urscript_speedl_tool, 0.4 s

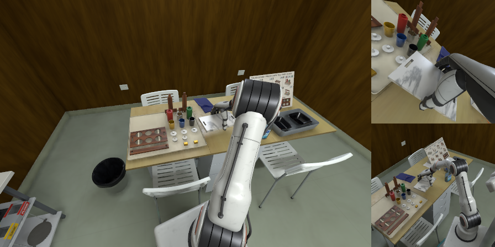R 235 686 744, 2 100 -2, -38 3 92, 135, tips 23 -1 179, 29 156 173, 5 154 174, -18 152 172, -40 148 145. Base. Head -24 43. Camera 794, 0 69 72, 100 0 0

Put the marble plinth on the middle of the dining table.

speedl(in_tool([-0.086, -0.013, 0.116, -0.01, 0.01, -0.08]), a=5)
rq_move(30)
set_thumb([0.000, 0.000, 0.000])
set_index([0.000, 0.000, 0.000])
set_middle([0.000, 0.000, 0.000])
set_ring([0.000, 0.000, 0.000])
set_little([0.000, 0.000, 0.000])
set_base([0.000, 0.000, 0.000])
set_head([0.00, 0.00])
